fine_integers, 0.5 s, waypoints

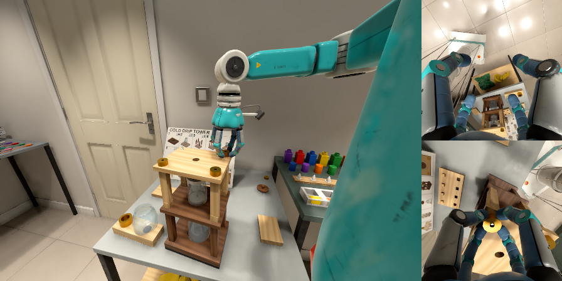R 340 -383 316, 1 1 -100, -4 100 1, 23, tips 0 -16 123, 17 0 123, 0 20 123, -19 0 123. L 307 320 527, 1 0 -100, 63 77 0, 77, tips 0 45 123, 45 0 123, 0 -46 123, -46 0 123. Base. Head -50 20. Camera 136 -71 485, 61 -72 -34, -77 -64 0
34032,-38310,31642,-603,31286,96,2303,0,-1638,12296,1728,0,12289,0,2006,12312,-1932,0,12320,30662,31961,52739,10547,29536,12,7749,0,4536,12269,4505,0,12268,0,-4553,12281,-4605,0,12333,0,0,0,-8712,3481

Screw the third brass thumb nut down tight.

34027,-38331,31600,-634,31325,25,3511,0,-2476,12304,2399,0,12296,0,2454,12258,-2343,0,12345,30679,32041,52683,10659,29557,58,7839,0,4623,12257,4526,0,12253,0,-4615,12275,-4596,0,12340,16,-1,-5,-8705,3483
